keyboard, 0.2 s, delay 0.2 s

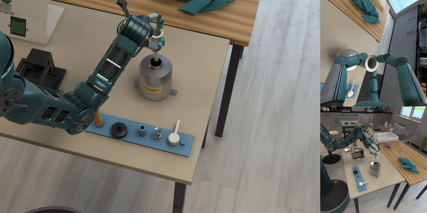R 7 1218 1057, 52 65 56, 86 -38 -35, 29, tips 0 -26 152, 14 8 149, -23 13 152. Base. Camera 2275, 1 84 54, 100 -1 0

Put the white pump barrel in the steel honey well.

> d1 f9 x15
